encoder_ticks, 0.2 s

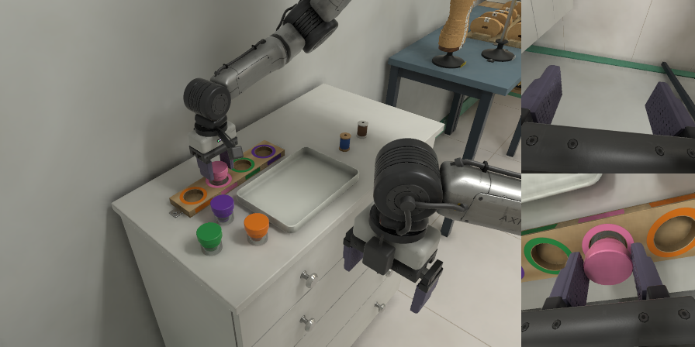R joints -6 41 -3 90 41 -82 94, 360 -490 55, 0 0 -100, 100 -3 0, 48. L joints 36 8 -60 88 34 -100 60, 448 -16 141, 0 0 -100, 0 100 0, 94. Torso joints 521. Base. Camera 823 136 618, -55 -57 -61, -69 72 -5
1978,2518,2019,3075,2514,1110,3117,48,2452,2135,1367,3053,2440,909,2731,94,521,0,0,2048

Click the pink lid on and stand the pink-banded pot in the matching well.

1977,2519,2019,3075,2514,1110,3117,63,2452,2135,1367,3053,2440,909,2731,94,521,0,0,2048
